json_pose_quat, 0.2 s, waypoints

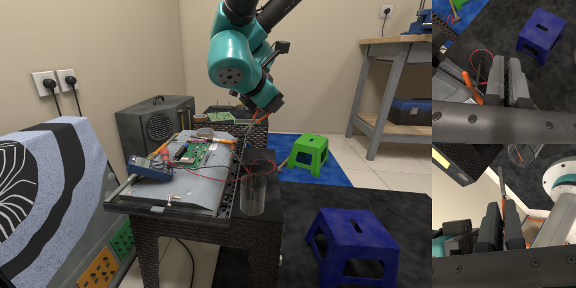R 717 -108 263, -24 65 -72, -26 -75 -60, 7. L 652 -89 285, -28 -77 -57, -78 53 -33, 5. Camera 481 445 413, 51 -76 -40, -84 -55 -2
{"right": {"position": [0.717, -0.108, 0.263], "rotation": [0.341, -0.923, 0.080, 0.158], "gripper": 0.007}, "left": {"position": [0.652, -0.089, 0.285], "rotation": [0.314, 0.348, -0.816, 0.339], "gripper": 0.005}}

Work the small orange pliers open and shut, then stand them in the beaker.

{"right": {"position": [0.711, -0.107, 0.266], "rotation": [0.334, -0.932, 0.103, 0.099], "gripper": 0.005}, "left": {"position": [0.651, -0.090, 0.285], "rotation": [0.313, 0.347, -0.817, 0.338], "gripper": 0.000}}
